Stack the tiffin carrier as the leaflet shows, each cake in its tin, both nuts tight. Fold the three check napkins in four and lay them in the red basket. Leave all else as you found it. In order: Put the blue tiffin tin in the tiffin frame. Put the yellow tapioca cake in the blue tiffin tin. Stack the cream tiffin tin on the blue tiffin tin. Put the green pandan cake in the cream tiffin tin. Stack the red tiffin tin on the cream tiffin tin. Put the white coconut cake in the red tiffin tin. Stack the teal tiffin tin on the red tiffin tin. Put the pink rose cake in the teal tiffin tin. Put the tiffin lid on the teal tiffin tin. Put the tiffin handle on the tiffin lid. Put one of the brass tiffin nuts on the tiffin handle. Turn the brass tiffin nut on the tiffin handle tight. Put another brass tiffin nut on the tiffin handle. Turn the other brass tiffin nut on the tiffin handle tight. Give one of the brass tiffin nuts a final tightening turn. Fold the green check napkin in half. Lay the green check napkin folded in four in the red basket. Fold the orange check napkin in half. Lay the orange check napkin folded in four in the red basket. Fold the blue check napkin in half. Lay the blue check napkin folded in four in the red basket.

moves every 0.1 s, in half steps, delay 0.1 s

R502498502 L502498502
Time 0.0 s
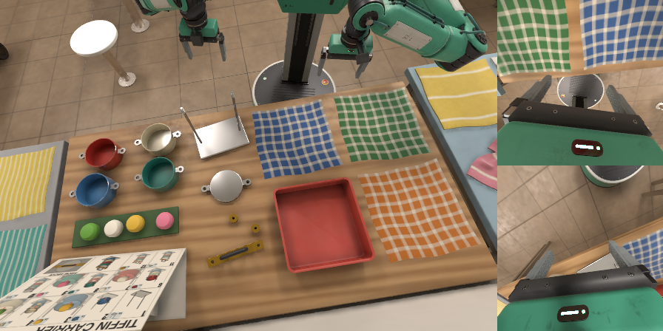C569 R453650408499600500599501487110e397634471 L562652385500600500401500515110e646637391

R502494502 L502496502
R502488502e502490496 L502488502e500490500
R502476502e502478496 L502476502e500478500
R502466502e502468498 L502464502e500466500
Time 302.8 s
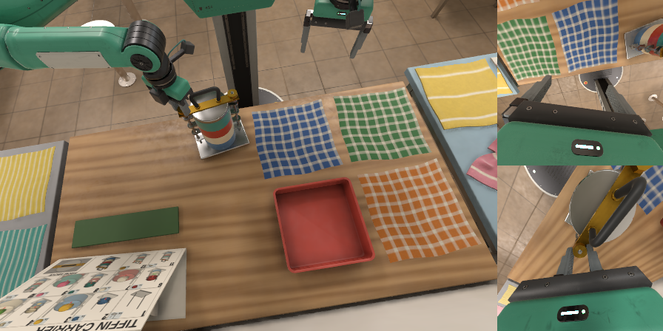C569 R442636345500600500576500435027e349578352 L541612367500600500403500523110e628575395

R500498502500604500500
R500498502500606500500
R502498500500604500500e502502498
R502498500500606500500
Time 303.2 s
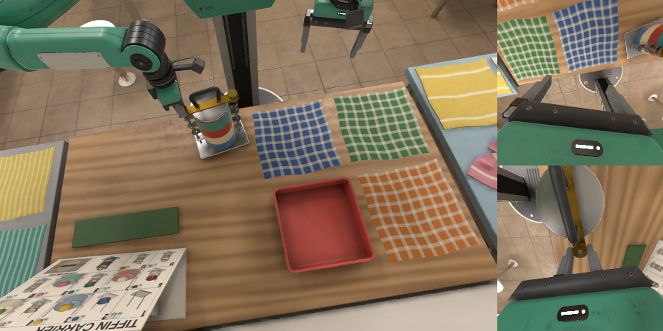C569 R441636345500600500512500401027e349580352 L541612367500600500403500523110e628575395

R502498500500606500500
R502498500500606500500
R502498500500574500500e502500498
R502498500500536500500
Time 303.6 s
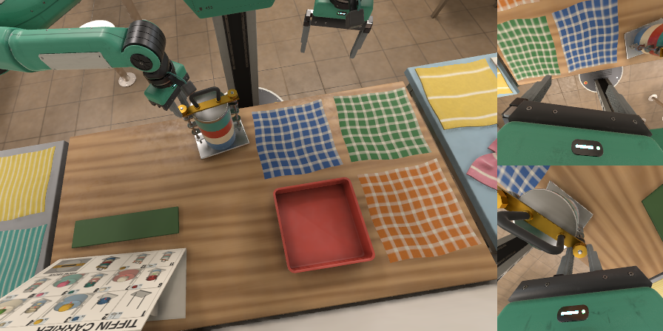C569 R442636345500600500446500416027e349581352 L541612367500600500403500523110e628575395

hold
hold
R500498502500500500500
hold
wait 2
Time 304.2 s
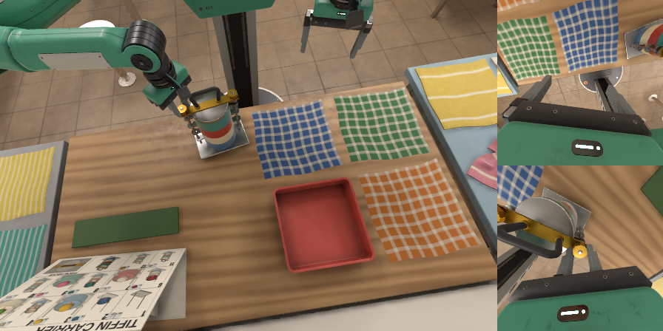C569 R442636345500600500442500418027e350580352 L541612366500600500403500523110e628575395

hold
R500498502500500500509
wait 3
R500500502
R500500500500498498500
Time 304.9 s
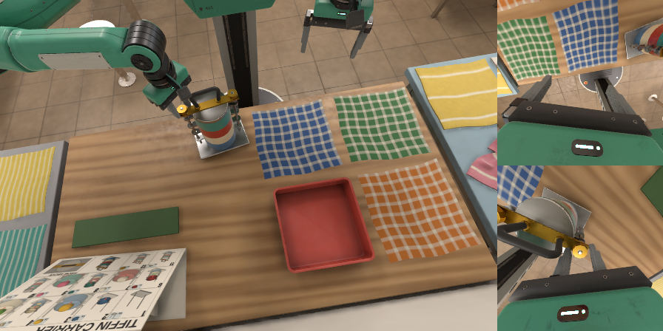C569 R442636345500600500442500418036e350580352 L541612366500600500403500523110e628575395

R502500500500478498500
R500498502498444500500
R500498502498418500500
R500498502500408500500
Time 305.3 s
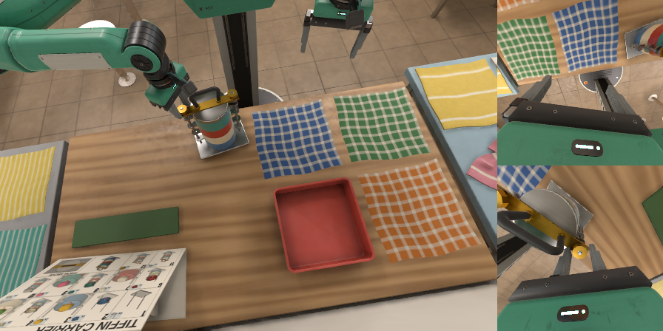C569 R442637345500600500473500404036e350580352 L541612366500600500403500523110e628575395

R500498502500406500500e500494498
R500498502500408500500
R500498502500408498500
R500500502500408498500e500494500
